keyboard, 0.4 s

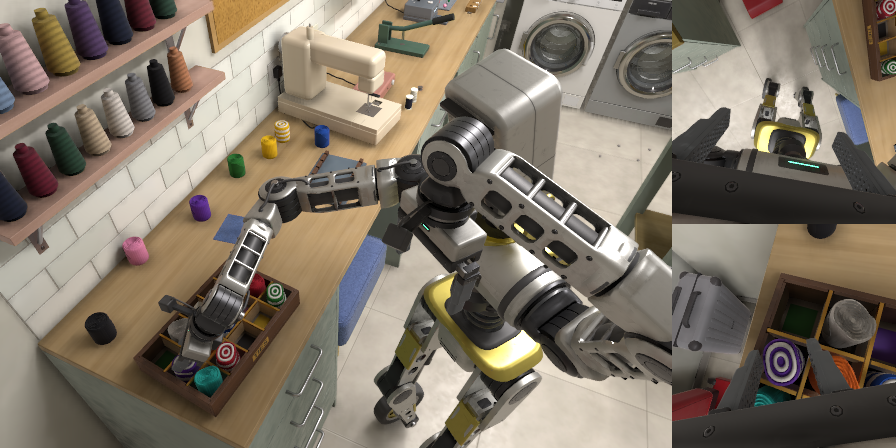R -315 895 498, -54 84 0, -1 0 100, 48. L 134 511 410, 0 100 0, -48 0 88, 110. Base. Camera 993, 1 71 70, 100 -1 0

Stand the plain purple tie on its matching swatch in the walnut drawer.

R> a10 r12 w78 k1 e5 l3
